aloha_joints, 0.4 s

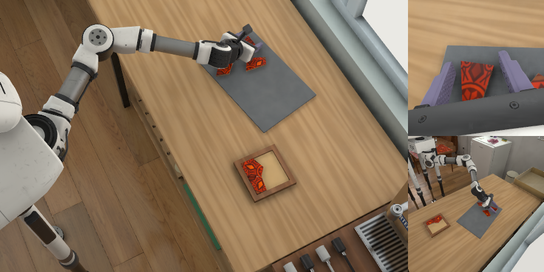R joints -31 99 103 81 133 59 -81, 1001 -51 24, 79 17 -59, 21 -98 0, 60. Torso joints 477. Camera 110 -835 1716, 29 33 -90, 74 -67 -1
[-0.536, 1.723, 1.804, 1.415, 2.329, 1.035, -1.421, 0.55, 0.477]

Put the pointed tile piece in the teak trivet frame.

[-0.537, 1.724, 1.804, 1.416, 2.328, 1.035, -1.421, 0.35, 0.477]
